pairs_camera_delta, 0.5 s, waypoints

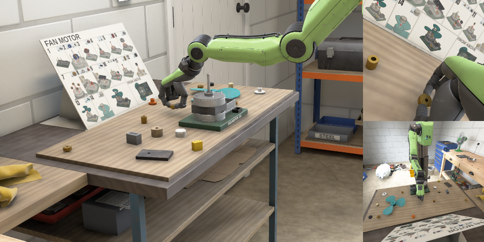R -25 -37 1711, 3 96 29, -75 -17 63, 8, tips 18 30 106, 18 62 108, 6 44 65, -10 41 57. Base. Camera 491, -4 -96 -29

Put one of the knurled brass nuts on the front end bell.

position x=+25 y=-97 z=-48 rotation rx=+0.4 ry=+4.0 rz=+1.0 grip=-8 thumb thumb_x=+0 thumb_y=+3 thumb_z=-2 index index_x=+1 index_y=-6 index_z=-3 middle middle_x=+0 middle_y=+1 middle_z=-3 ring ring_x=+0 ring_y=+1 ring_z=-1 | base forward=+0 left=+0 turn_left=+0.0
